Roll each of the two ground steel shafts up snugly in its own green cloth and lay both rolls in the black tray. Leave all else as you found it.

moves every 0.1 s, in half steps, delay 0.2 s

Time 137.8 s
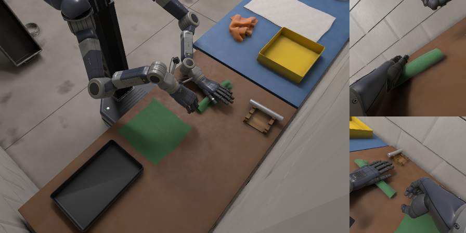C560 R515743407512598514589496454024t515527624i521566625m504566625r488567622l472569609e418732420 L553774426541580457439559552031t555398578i527357597m504347602r483355597l460377585e519742540

L534502475t501499498
L532502476
L532502476t501499499
L534502475t501500499
L534502475t498499499
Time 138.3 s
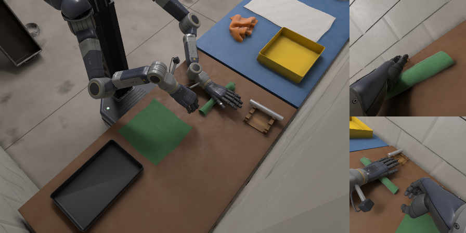C560 R515743407512598514589496454024t515527624i521566625m504566625r488567622l472569609e418732420 L561773419542580456439560551030t556397575i527357597m504347602r483355597l460377585e519738534

L525502480t495498499
L516502488t494497500
L507502496t502500500
Lt498499500
L500502503t501500500
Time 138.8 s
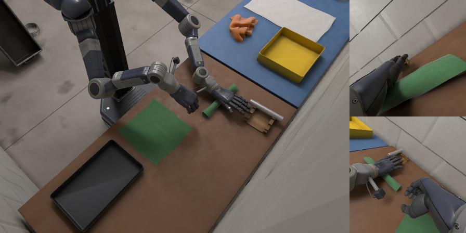C560 R515743407512598514589496454024t515527624i521566625m504566625r488567622l472569609e418732420 L568772412542580457439560552028t553395574i527357597m504347602r483355597l460377585e518734525

L500502503t502501500
hold
hold
Rt500492500i500509500m500508500r500509500l500509500 L500490503
Rt500483500i500517500m500515500r500514500l500515500 L498474504
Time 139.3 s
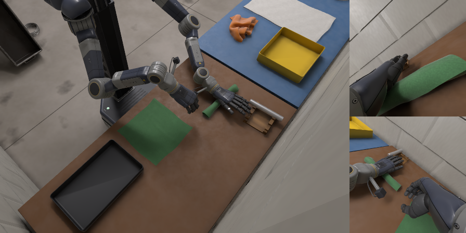C560 R515743407512598514589496454024t515527624i521566625m504566625r488567622l472569609e418732420 L569772412542580457439560551029t556396574i527357597m504347602r483355597l460377585e518734525

Ri500515500m500515500l501512500 L500454508
Rr500509500l501506500 L499446514t499500500
Rl500504500 L500452521503504506500e527480524
R501498504 L503462527509510513500
R517500507 L504468534515514519500
